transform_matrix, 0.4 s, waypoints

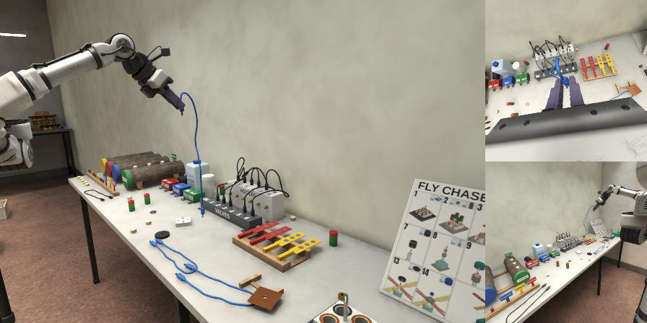R 667 -349 472, 71 0 -71, 0 -100 0, 13. Base. Camera 221 -1234 504, 60 77 -22, 79 -62 -4
matrix: 0.706 -0.005 0.708 0.667 -0.004 -1.000 -0.003 -0.349 0.708 -0.001 -0.706 0.472; gripper: 0.013
base: 0.000 0.000 0.000

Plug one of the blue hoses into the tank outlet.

matrix: 0.706 -0.005 0.709 0.667 -0.004 -1.000 -0.003 -0.349 0.709 -0.001 -0.706 0.472; gripper: 0.000
base: 0.013 0.072 0.000
